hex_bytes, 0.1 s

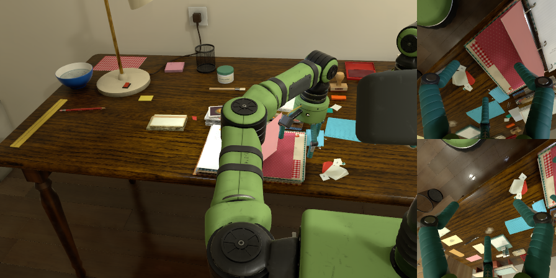R 396 555 753, 0 100 0, -98 0 21, 102. L 207 650 857, -11 99 2, -92 -12 37, 102. Camera 1490, -4 58 81, 100 7 0

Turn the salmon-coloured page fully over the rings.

80080080080080080000083381A7ED80F8058E7000
